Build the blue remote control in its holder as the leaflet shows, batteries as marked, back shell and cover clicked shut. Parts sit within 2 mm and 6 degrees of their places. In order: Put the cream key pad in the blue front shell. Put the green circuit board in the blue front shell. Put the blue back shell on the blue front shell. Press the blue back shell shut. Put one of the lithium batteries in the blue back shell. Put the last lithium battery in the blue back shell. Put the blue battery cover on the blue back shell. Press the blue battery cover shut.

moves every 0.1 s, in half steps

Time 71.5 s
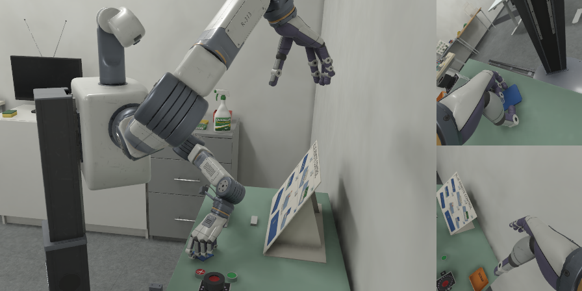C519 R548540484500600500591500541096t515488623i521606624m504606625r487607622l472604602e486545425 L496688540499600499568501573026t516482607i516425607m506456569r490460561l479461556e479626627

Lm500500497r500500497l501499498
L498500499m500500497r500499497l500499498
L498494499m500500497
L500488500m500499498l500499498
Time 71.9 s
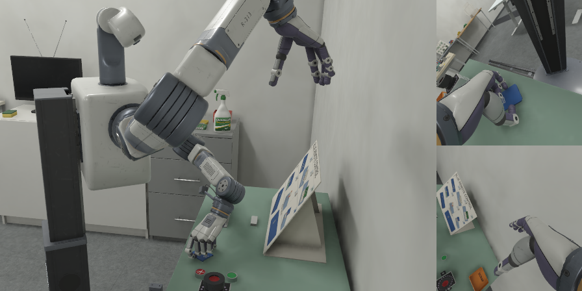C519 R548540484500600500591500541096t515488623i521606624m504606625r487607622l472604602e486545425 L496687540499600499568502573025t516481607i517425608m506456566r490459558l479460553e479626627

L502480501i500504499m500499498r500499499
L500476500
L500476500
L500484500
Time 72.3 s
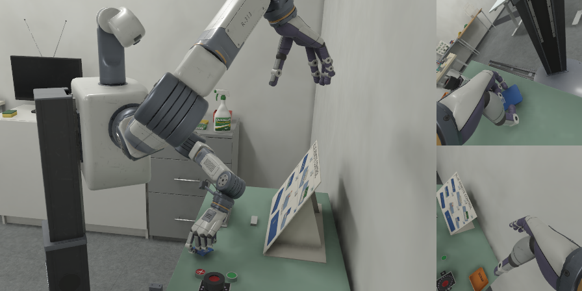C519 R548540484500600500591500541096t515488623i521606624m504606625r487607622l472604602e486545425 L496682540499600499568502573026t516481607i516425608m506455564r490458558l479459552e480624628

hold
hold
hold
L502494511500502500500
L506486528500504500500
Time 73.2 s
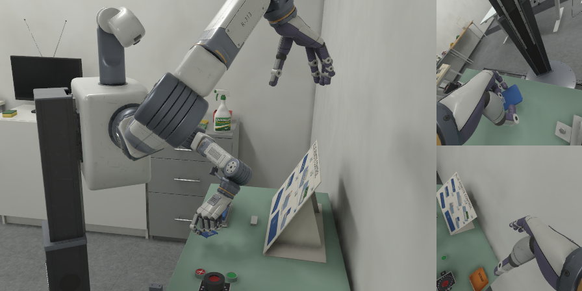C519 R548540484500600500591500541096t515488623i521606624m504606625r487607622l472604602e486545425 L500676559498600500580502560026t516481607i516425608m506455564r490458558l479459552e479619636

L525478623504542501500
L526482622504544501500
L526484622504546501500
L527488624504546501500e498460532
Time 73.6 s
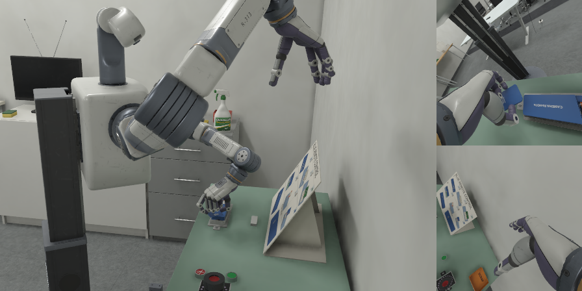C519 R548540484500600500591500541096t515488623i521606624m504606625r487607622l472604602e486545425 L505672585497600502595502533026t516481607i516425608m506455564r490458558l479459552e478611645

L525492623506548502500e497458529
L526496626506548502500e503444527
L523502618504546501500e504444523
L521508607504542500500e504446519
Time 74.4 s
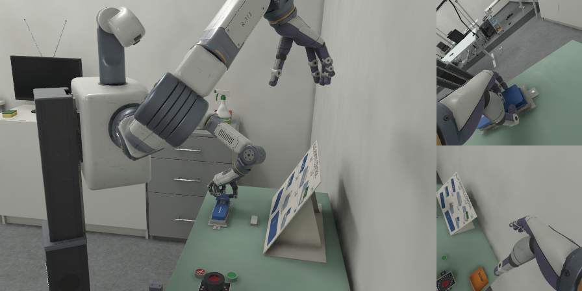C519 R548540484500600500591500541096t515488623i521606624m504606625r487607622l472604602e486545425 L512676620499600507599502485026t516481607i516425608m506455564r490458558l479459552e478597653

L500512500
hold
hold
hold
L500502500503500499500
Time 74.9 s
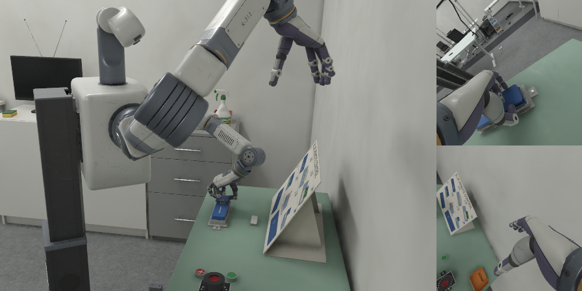C519 R548540484500600500591500541096t515488623i521606624m504606625r487607622l472604602e486545425 L512677620499600507599502485025t516480606i516425608m506455564r490458557l479459552e478598652

L500502500507500498500
L500504500
L500504500
L500508500
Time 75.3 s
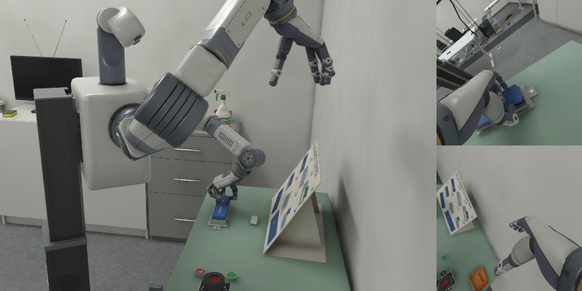C519 R548540484500600500591500541096t515488623i521606624m504606625r487607622l472604602e486545425 L512678620500599510599501486025t516480606i516425608m506455564r490458557l479459552e479598652

L500508500
L500506500
L500504500t500498499i501504499
L501504498t500499500i500501500
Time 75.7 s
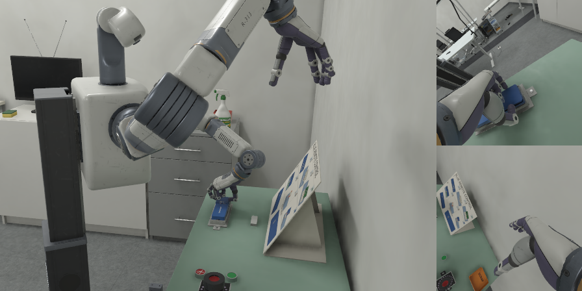C519 R548540484500600500591500541096t515488623i521606624m504606625r487607622l472604602e486545425 L512679620500599510599501485025t516480606i516424608m506455564r490458557l479459552e479599651

Lt500501500i500499500
Lt498503501i499497500
L499502502t499504502i499496502
hold
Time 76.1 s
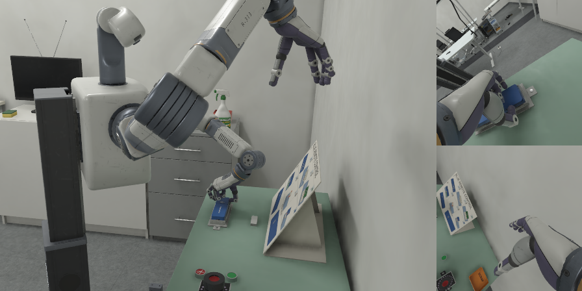C519 R548540484500600500591500541096t515488623i521606624m504606625r487607622l472604602e486545425 L512679620500599510599502485029t515483607i516422608m506455564r490458557l479459552e479599651

Lm500501504r500500503l500501503
Lt501501500m500501507r500500504
Lm500501507r500501503
Lm500500506r500500502l500500502
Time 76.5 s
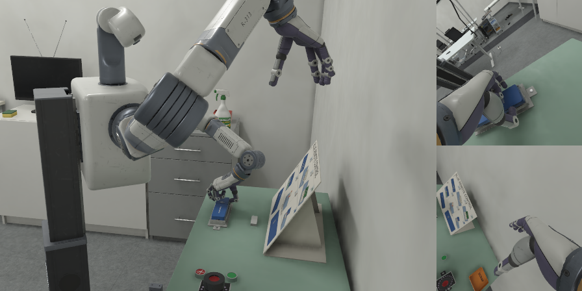C519 R548540484500600500591500541096t515488623i521606624m504606625r487607622l472604602e486545425 L512679620500599510599501485031t515485608i515421610m506456570r490458561l478460555e479599651

Lr500502504
Ll500500502
Li500500499m500500501r500502503
L500498500r500500502l500500502
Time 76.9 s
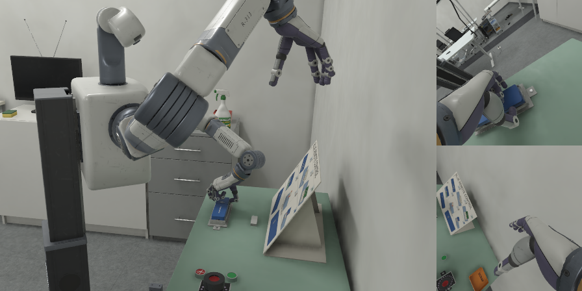C519 R548540484500600500591500541096t515488623i521606624m504606625r487607622l472604602e486545425 L512679620500599510599501485031t516485608i515421609m506456574r490460564l478460557e479599651

L500492500
L500484500l501500501
L500484500
L500488500t501496499i501506499l501501501
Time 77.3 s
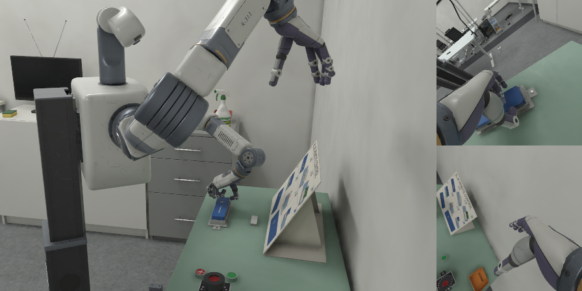C519 R548540484500600500591500541096t515488623i521606624m504606625r487607622l472604602e486545425 L512677620500599510599501485031t516485608i516421609m506456574r490460566l478460558e478598652

L499496497494498500500t502488498i502512499
L499500497489498500500
L498502499487500501500t501491499i501505500
L497502501487500501500t500499500
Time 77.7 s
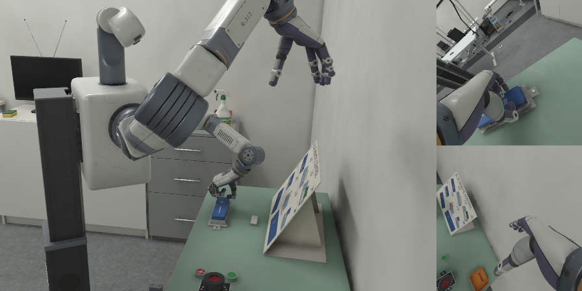C519 R548540484500600500591500541096t515488623i521606624m504606625r487607622l472604602e486545425 L512676620500600504599501486015t517474606i517432608m506456574r490460566l479461559e477598654

Lt499503499i500504498m500500499r500500499
L500502500496500499500t499504500i500503500m500500501r500500501
Lt500498500
Li500502501m500500501r500500501
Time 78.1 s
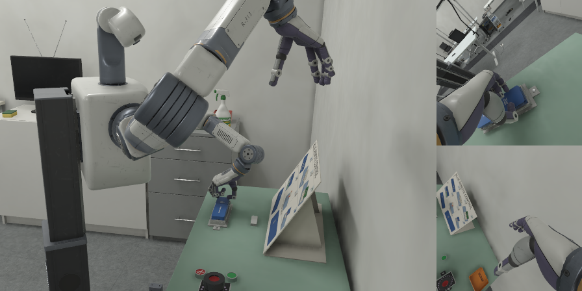C519 R548540484500600500591500541096t515488623i521606624m504606625r487607622l472604602e486545425 L512677620500600500599500486016t517476606i517434607m506457574r490460566l479461559e476598655

Lt501496500
Lt500496500
Lt501497499i501504498m500500499r500500499
Lt500498500i500501500
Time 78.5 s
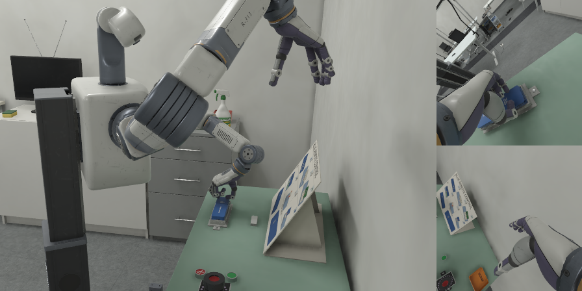C519 R548540484500600500591500541096t515488623i521606624m504606625r487607622l472604602e486545425 L512677620500600500599500486009t517470606i518436608m506457574r490460566l479461559e476598655

Lt500498499i500504499
L500502500t500501501i500499501m500500501
L500508500t500500501m500500501
L500514500
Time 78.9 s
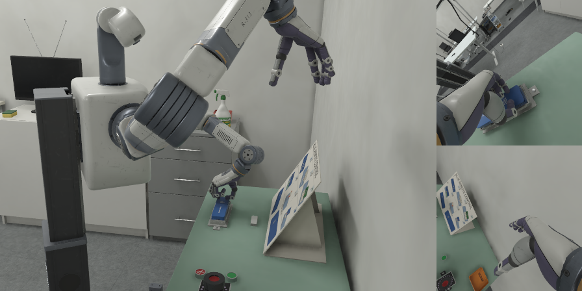C519 R548540484500600500591500541096t515488623i521606624m504606625r487607622l472604602e486545425 L512678620500600500599500486008t518470607i518437608m506457574r490460566l479461559e476599655

L500516500
L500518500
L498524499e505506493
L498530499t500501500i499500501
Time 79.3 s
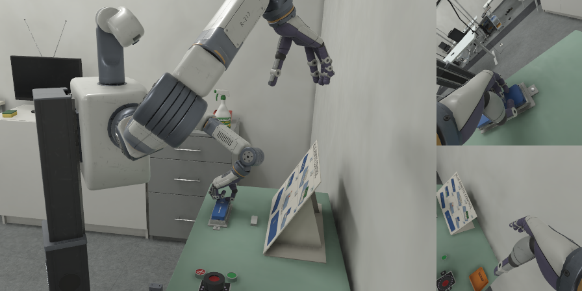C519 R547540483500600500591500541096t515488623i521606624m504606625r487607622l472604602e486545425 L512679620501600501599499486007t518469606i518436606m506457575r490460566l479461559e476599654

L498534499
L497534501
L498534499t500498501i499500502m500500499
Lt501494500i500504501m500500497r500499498l500500498
Lt501490498i501508499r500500497
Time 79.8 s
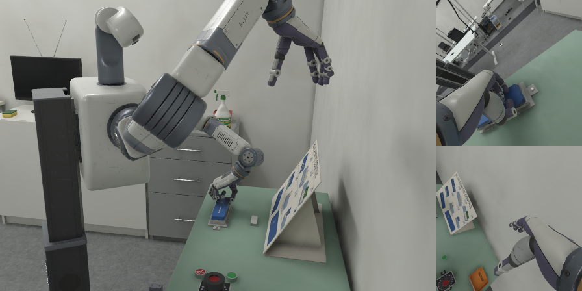C519 R547540483500600500591500541096t515488623i521606624m504606625r487607622l472604602e486545425 L512679620501600501599500486007t517469604i518436605m506457574r490460566l479461559e477599653

Lt502488497i502511498m500500497r500500497l501500497
L500524500t501494499i501507500m500500497r500500497
L502510501t501502502i500502503m500500497r500500497l501499498
L501486503t500506506i498497507r500500498
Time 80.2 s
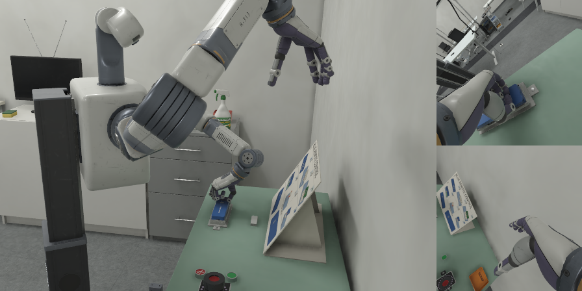C519 R547540483500600500591500541096t515488623i521606624m504606625r487607622l472604602e486545425 L511680619500600501599500486000t518459601i520444601m506457569r490460562l479461556e477600654

L502458501t501520520i495481521m500500502r500500501l500500501
L499426502t500540522i495460521m500499503
L494396504t497544515i496459513m500499504r500500502e492440525
L485386511i501473502m500500504r500500502l500500502e492414527
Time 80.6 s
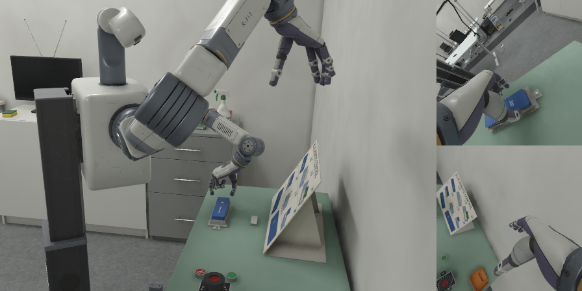C519 R548540484500600500591500541096t515488623i521606624m504606625r487607622l472604602e486545425 L511666620500600500599500486051t518497625i514406626m506456572r490460563l479461556e475592658

L475390520t497516498i502488498r500500502e478408534
L461406530499500502500r500500502l500500502e464412538
L445428541r500500502e451432543
L436452548l500500501e441458546
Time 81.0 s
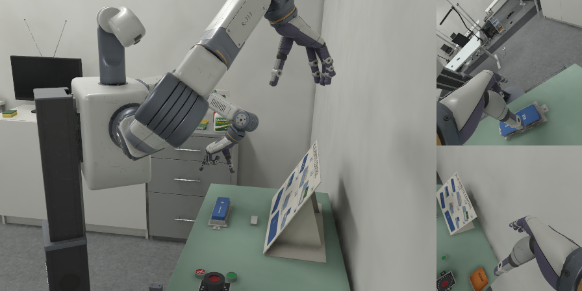C519 R548540484500600500591500541096t515488623i521606624m504606625r487607622l472604602e486545425 L505648625500600500599500486071t515512623i515395624m506457574r490460565l479461558e468574666

L431478551e434484548
L445494543e445494537
L463502529
L482504512
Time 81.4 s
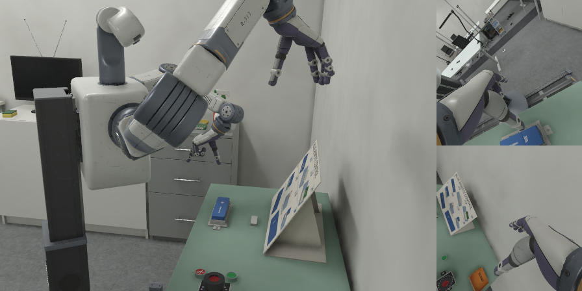C519 R547540484500600500591500541096t515488623i521606624m504606625r487607622l472604602e486545425 L492643635500600500599500486072t515513623i516394624m506457575r490460566l478461559e456572674

L494502504
hold
hold
hold
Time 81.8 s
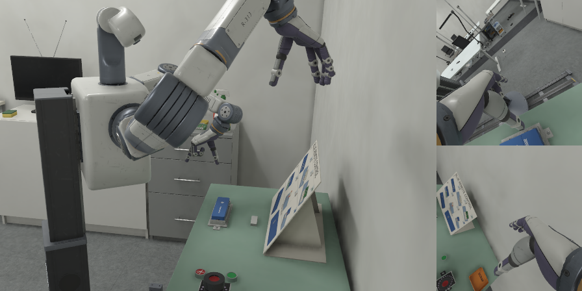C519 R548540484500600500591500541096t515488623i521606624m504606625r487607622l472604602e486545425 L491643635500600500599500486072t515513623i516394624m506457575r490460566l478461559e455572674

hold
hold
hold
hold
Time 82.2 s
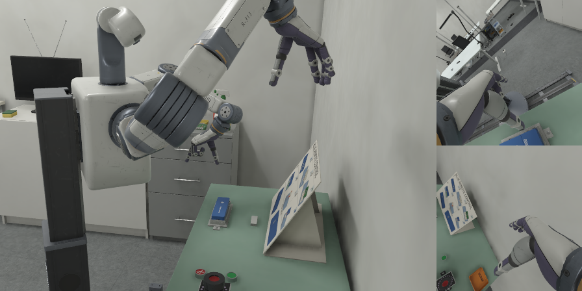C519 R548540484500600500591500541096t515488623i521606624m504606625r487607622l472604602e486545425 L491644635500600500599500486072t515513623i516394624m506457575r490460566l478461559e455572674

hold
hold
hold
hold
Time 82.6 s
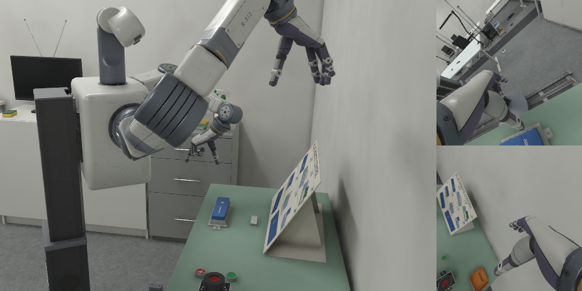C519 R548540484500600500591500541096t515488623i521606624m504606625r487607622l472604602e486545425 L491644635500600500599500486072t515513623i516394624m506457575r490460566l478461559e455572674

done
